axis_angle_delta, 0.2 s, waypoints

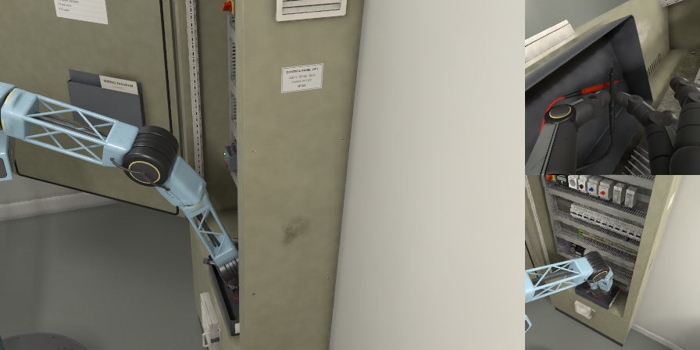R 773 17 67, 24 66 -71, 43 58 69, 3, tips 0 -15 175, 30 94 176, 0 12 178, -30 97 176. Camera 390 -1497 1465, 25 80 -55, 96 -29 1

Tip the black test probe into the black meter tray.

position: 0.4 0.0 -0.7; rotation: -0.51 -0.53 -0.68 0.4; gripper: 0.0; thumb: 0.0 1.4 -0.6; index: 0.0 0.0 0.0; middle: 0.0 -2.1 -1.0; ring: 0.0 0.0 0.0
